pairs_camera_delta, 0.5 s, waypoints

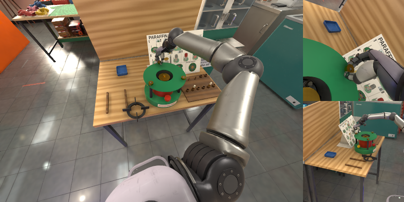R 51 -248 638, 0 57 82, -49 -72 50, 18, tips 13 22 104, 20 51 106, 6 53 105, -8 34 51. Base. Head -22 55. Camera 561, 0 -57 -82

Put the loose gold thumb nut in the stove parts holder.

position x=+1 y=-4 z=-8 grip=-15 thumb thumb_x=+1 thumb_y=+15 thumb_z=-5 index index_x=-2 index_y=-12 index_z=-4 middle middle_x=-1 middle_y=-10 middle_z=-4 ring ring_x=+0 ring_y=+1 ring_z=-4 | base forward=+0 left=+0 turn_left=+0.0 | head pan=+0.1 tilt=+0.0
